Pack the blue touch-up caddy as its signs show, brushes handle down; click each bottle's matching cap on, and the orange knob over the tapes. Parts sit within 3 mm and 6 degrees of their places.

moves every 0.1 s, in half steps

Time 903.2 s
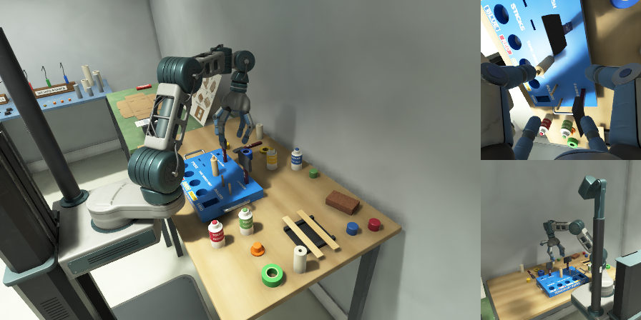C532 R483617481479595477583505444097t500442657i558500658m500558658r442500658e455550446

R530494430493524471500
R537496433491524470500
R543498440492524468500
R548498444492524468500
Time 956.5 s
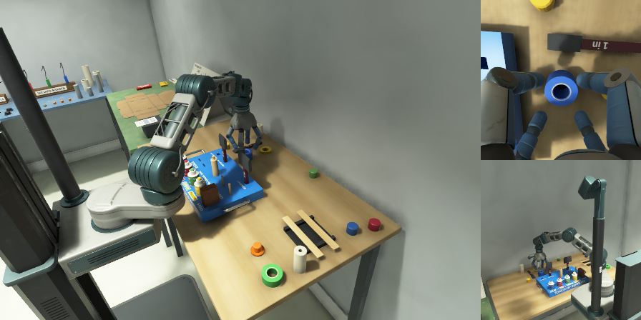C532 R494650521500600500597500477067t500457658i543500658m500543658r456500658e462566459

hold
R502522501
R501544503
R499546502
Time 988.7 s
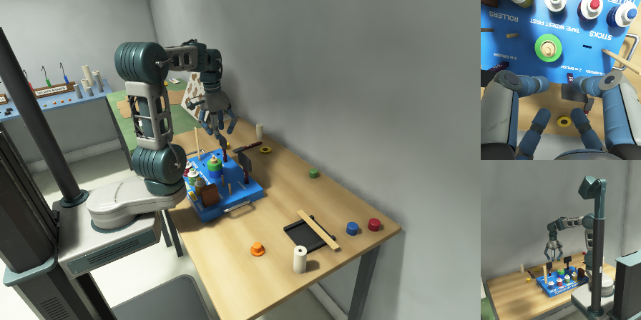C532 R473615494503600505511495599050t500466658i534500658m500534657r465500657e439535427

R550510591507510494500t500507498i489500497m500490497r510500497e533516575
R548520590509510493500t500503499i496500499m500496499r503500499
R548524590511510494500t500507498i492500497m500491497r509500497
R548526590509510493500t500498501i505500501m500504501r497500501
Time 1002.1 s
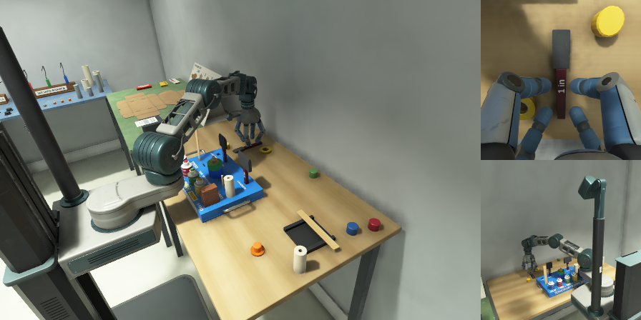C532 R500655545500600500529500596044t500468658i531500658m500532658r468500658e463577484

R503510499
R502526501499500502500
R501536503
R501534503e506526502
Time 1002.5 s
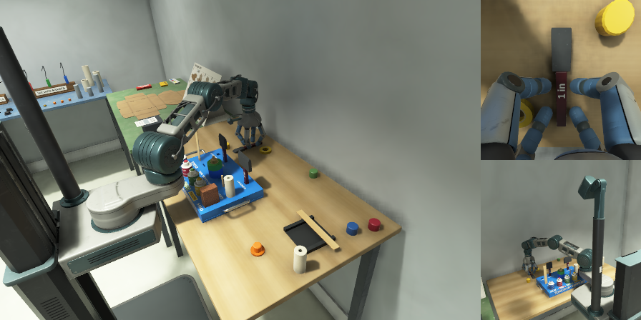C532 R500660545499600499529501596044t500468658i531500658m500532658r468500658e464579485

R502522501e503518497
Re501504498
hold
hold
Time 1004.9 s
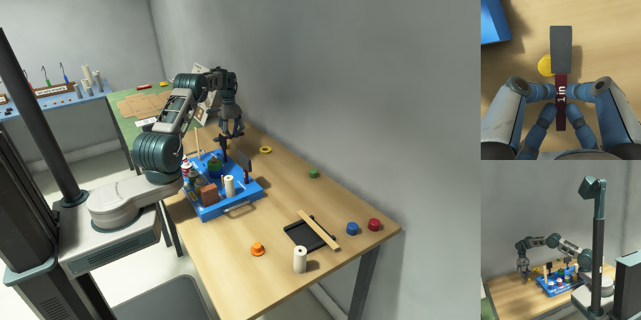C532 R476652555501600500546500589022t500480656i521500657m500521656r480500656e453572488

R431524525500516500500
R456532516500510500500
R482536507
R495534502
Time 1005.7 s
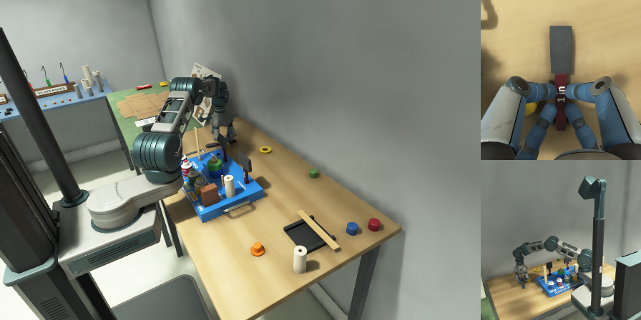C532 R468663558501600500551500586022t500480656i521500656m500521656r480500656e448576492

hold
Rt500510496i483500492m501484492r516500492
Rt500503499i494500498m500494498r505500498
Rt500499500i501500500m500501500r499500500
Rt500497500i503500500m500503500r497500500
Rt500495500i505500500m500505500r496500500
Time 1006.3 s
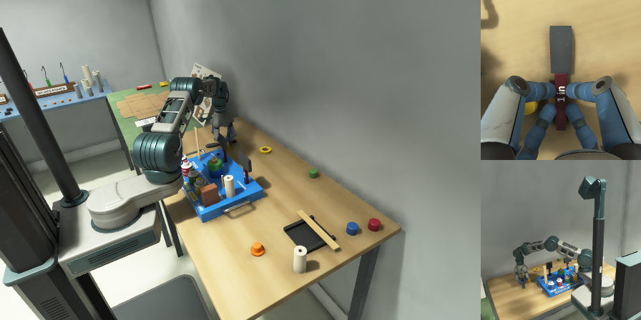C532 R468663558501600500551500586026t500478657i522500657m500522657r478500657e448576492

Rt500493500i508500500m500508500r493500500
Rt500492501i509500501m500509501r492500501
R500502500t500492501i509500501m500508501r492500501
Rt500494501i507500501m500506501r493500501
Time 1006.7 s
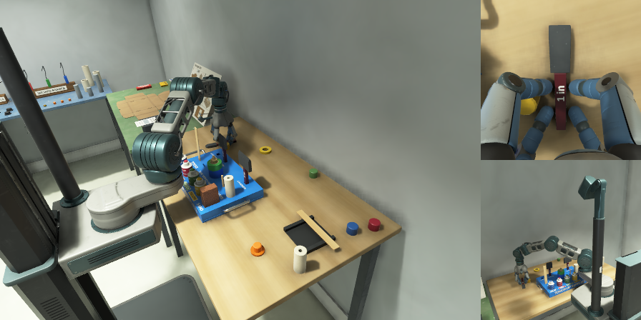C532 R468662558501600500551500586042t500469657i530500657m500530657r470500657e448576492

Ri505500501
R500500500501502498500i502500500m500502500r499500500
R498478499502506496500
R494454499503514493500t500497500i503500500m500502500r498500500
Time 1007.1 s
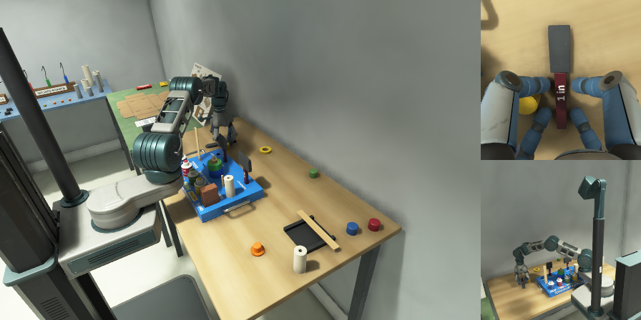C532 R468661558502600501553499585049t500466657i533500657m500534657r467500657e447575491

R486448496507530483500t500497500i503500500m500503500r497500500
R481462494511544474500r497500500
R478476495514552471500r498500500
R478484495517554470500
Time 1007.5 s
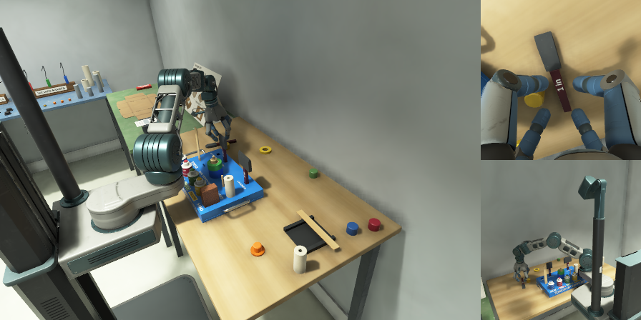C532 R465653557518598506573483566054t500463657i536500657m500536657r464500657e439566487

R478492495521552472500
R476494494523552473500
R476496494527550472500e449506498
R476498496529548473500
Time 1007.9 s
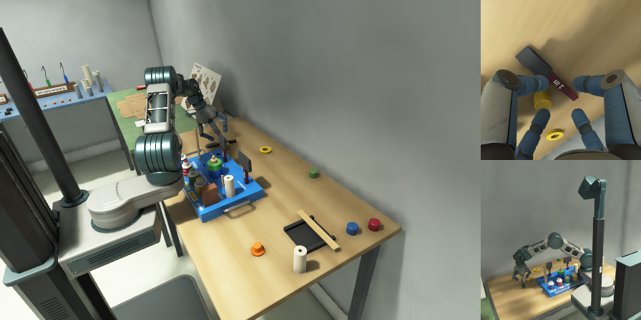C532 R461651556537592510586462534055t500463657i536500657m500537657r463500657e428564486

R477502492533548475500
R478504495534546476500
R478504495537544475500
R478504495539542475500
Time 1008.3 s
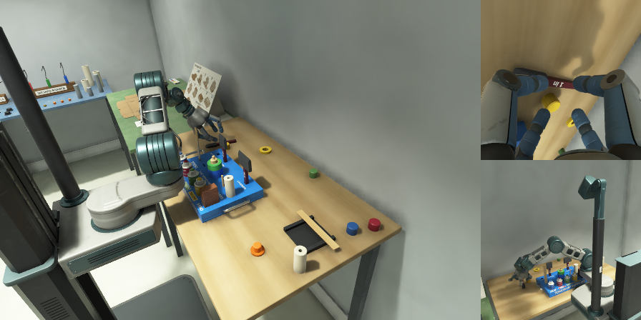C532 R457651555560579516580442487055t500463657i536500657m500537657r463500657e418568486

R476504494543540477500
R478506495544536480500
R482506497538530482500
R486504496530522485500
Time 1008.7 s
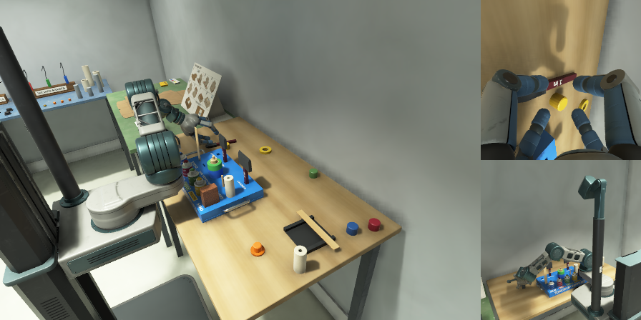C532 R453651554573565519565440453055t500463657i536500657m500537657r463500657e408575489

R490502498518512493500
hold
hold
R502502501498500499500
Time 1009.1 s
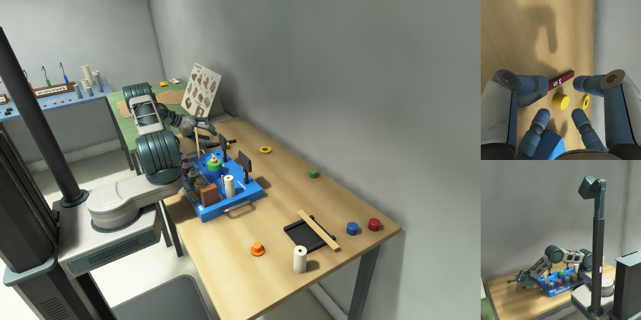C532 R452652554578559520558444441055t500463657i536500657m500537657r463500657e405578489

hold
hold
R502518496
R500534496500498500500
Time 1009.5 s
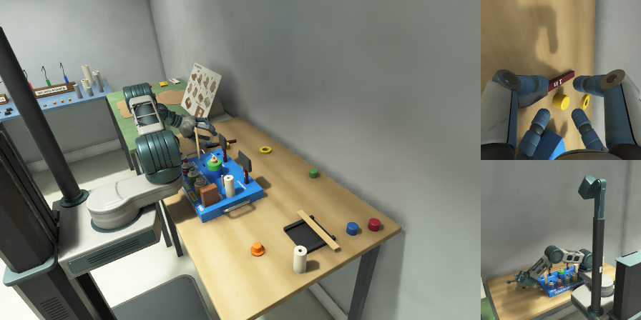C532 R452653554578559520558443442055t500463657i536500657m500537657r463500657e405579490

R500536496
R499528497
R498516499
hold
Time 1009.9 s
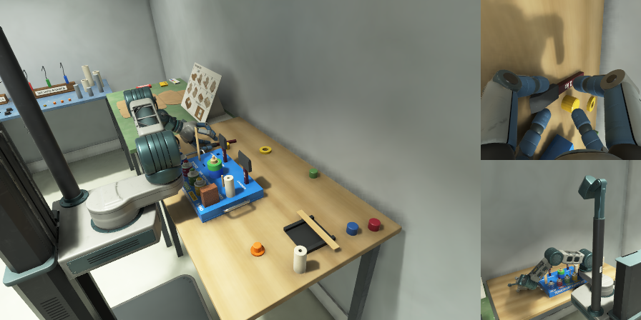C532 R452658554578559521558443442053t500465657i536500657m500537657r465500657e405581490

R500506500r497500501
Rt500510501i489500500m500488500r510500501
hold
R502506501t500511500i489500500m500488500r511500500
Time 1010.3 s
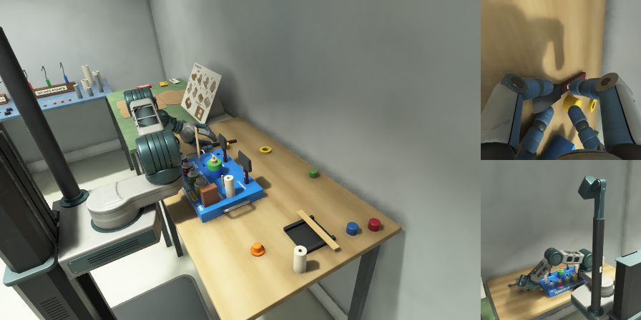C532 R452659554578559521558443442036t500472658i528500657m500527658r472500658e405582490

Rt500498500i488500500m500488500r498500500
Rt500503499i497500500m500497500r503500499
Rt500509496i494500496m500493496r513500495
Rt500516494i487500492m500487491r522500491
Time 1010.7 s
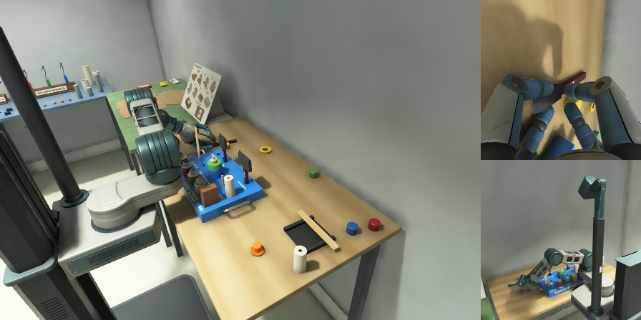C532 R452659554578559521558443442027t500473658i519500655m500518656r473500658e405582490

Rt500519491i482500489m500482488r527500487
Rt500518492i487500492m500487492
Rt500515494i496500498m500496498r522500490
R500502500t500509496i504500502m500504502r515500493
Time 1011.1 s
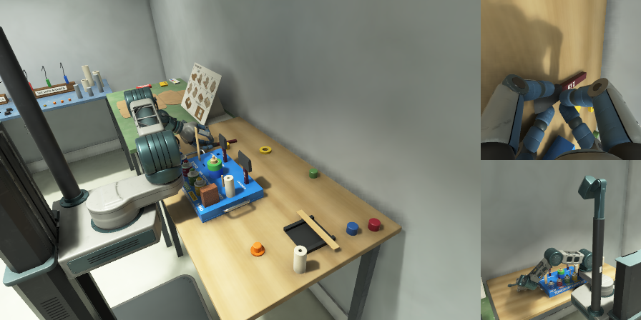C532 R452659554578559521558443442017t500474657i511500650m500510650r473500658e405582490

Rt500508497i506500503m500506503r513500495
R500492500t500509497i504500502m500504502r514500495
R500476500t500511496i499500500m500499500r516500493
R501458498t500510496i501500500m500500501r515500494
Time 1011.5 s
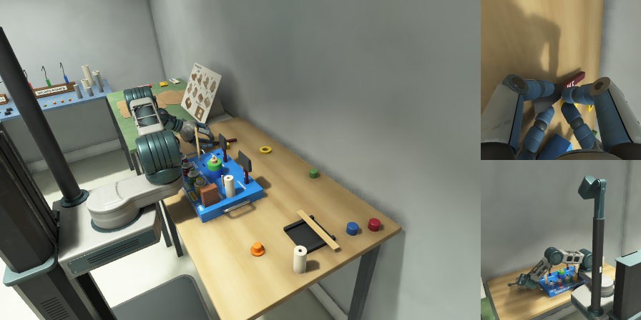C532 R452656554578559521559443442021t500474658i515500653m500513652r473500658e405581490

R501444498t500509497m500501501r514500495
R500450500i502500501
R500474500
Rr514500494
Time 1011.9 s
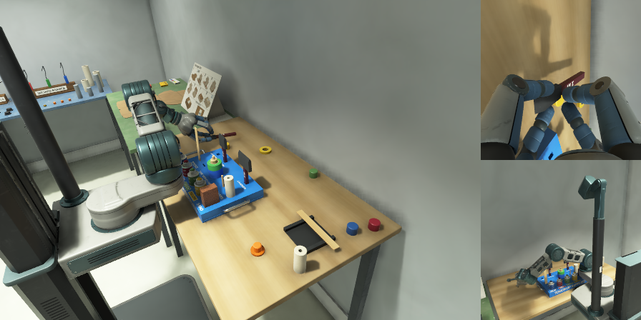C532 R452648553578559521559443442022t500474658i516500653m500515653r472500658e406575488

R500500500
R500500500501500498500
hold
hold
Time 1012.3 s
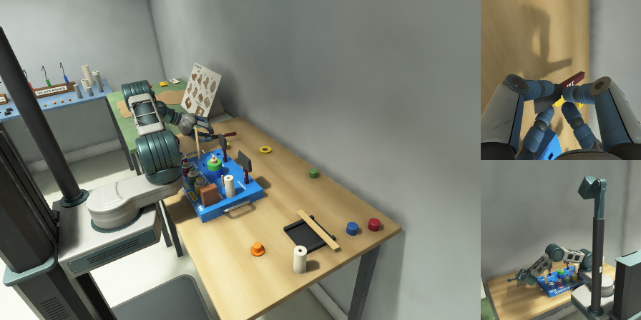C532 R452648554578559521558443442022t500474658i516500653m500515653r472500658e406575488

hold
hold
Re490468518
Re487452525
Rt500509496i499500499m500499499r515501493e486458522
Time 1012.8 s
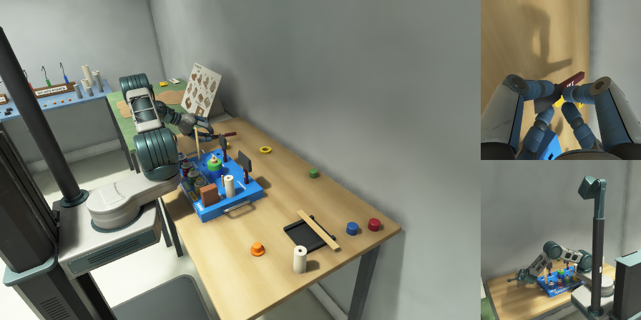C532 R452648554578558521558443442022t500474658i516500653m500515653r472500658e404570491

Rt500508497m500501500r514501494e488468519
Rr514501494e488472519
Ri501500500r514501494e486474518
R500492496496500505500r514501494e495466507
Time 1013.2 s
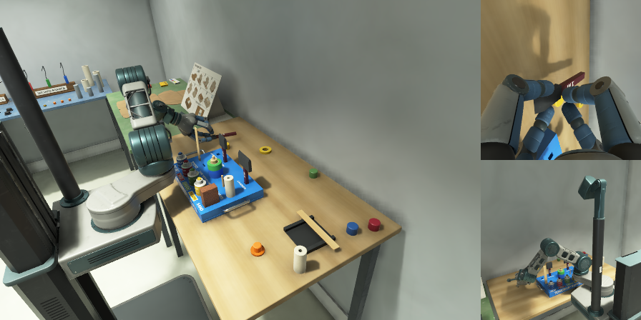C532 R452648553578559521558443442023t500473658i516500653m500515653r472500658e401564495

R505474483488500519500
R512456468479500534500r514501494
R519442456473500547500t500510496i498500499m500498499r516501493
R520432452468500554500t500512495i495500498m500495498r519501492
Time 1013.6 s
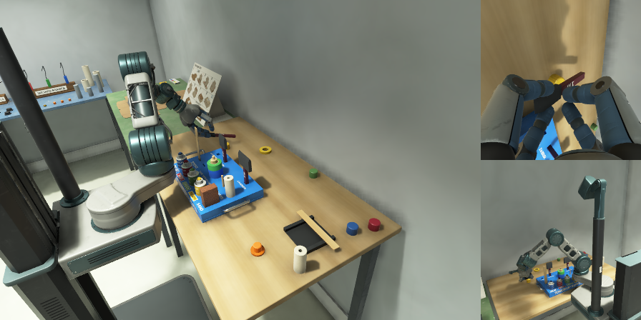C532 R454639546560579510572451451022t500474658i516500652m500515653r473500658e411551486

R519428451467498558500t500513494i493500497m500493496r521501490
R519430451468496558500t500515494i492500497m500492496r524501489
R521432450470496559500t500516493i493500496m500493496r526501487
R520438454472496555500i493500496m500493496r527501487
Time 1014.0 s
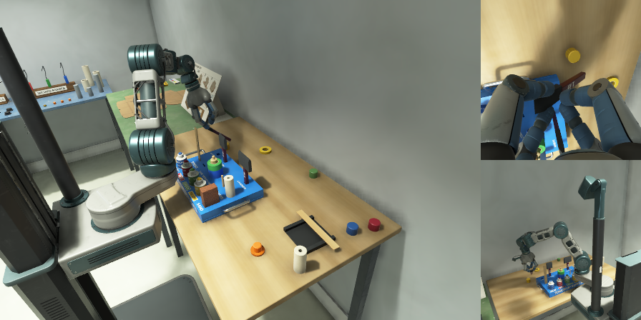C532 R457625535523597491589475462017t500474657i511500651m500510650r473500658e425545476

R516454463477498543500r527501486
R511470474482498532500r527501486
R508478477486498529500r527501486
R507482479488500528500r527501487e509506524
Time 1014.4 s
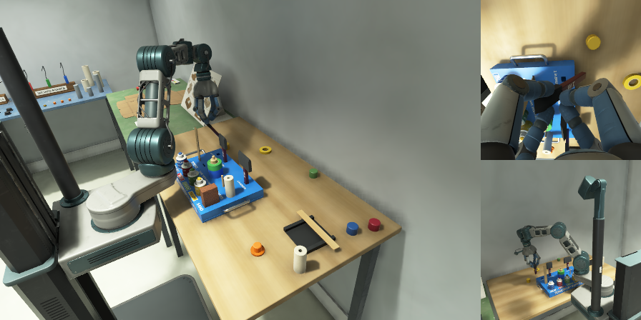C532 R458619529500598479594493465016t500474657i511500651m500510650r473500658e431546479

R508488486492500525500r527501487e534506502
R506492485490500518500r527501487e556516476
R512494477489498515500t500515494i496500498m500496498r524501488e538510488
R511490481491498516500t500516492i494500496m500494496r527502486e510506513
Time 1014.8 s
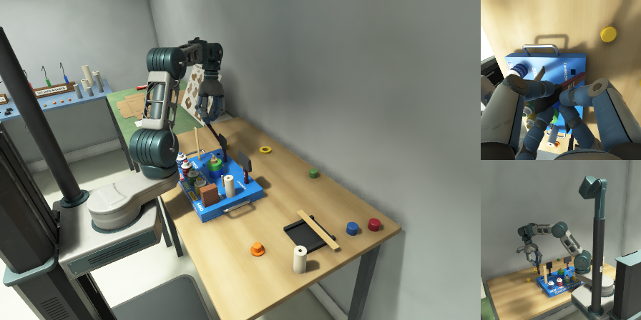C532 R460617525487595473594503466017t500474657i511500651m500510650r473500658e439548478

R501492492493500517500r527502486e501510524
R502498490493500517500r527502486
R507500483494500515500t500514494i496500498m500496498r524502488
R506516487494500513500t500509497i503500502m500503502r517502493
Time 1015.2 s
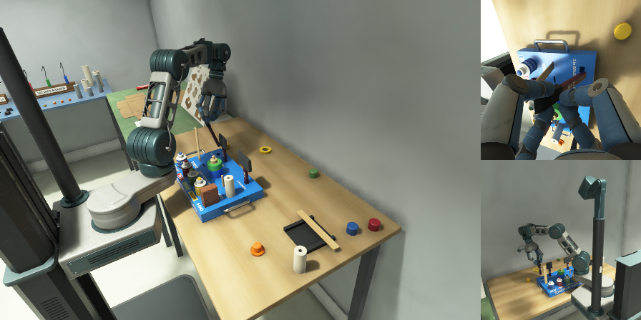C532 R460616523476592468593512466016t500474657i511500651m500510650r473500658e440550482

R502534490494498513500t500507498i506500503m500506503r514502494
R503530493r514502494
R502512496497500503500r514502494
Rr514502494
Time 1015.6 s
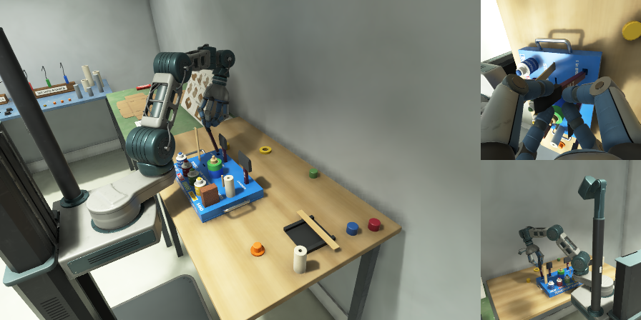C532 R460621521472590466593516466023t500473658i516500653m500515653r473500658e441553485

Rr514502494
Rr514502494
R504504500501500498500r514502494
R509508499502498496500r514502494
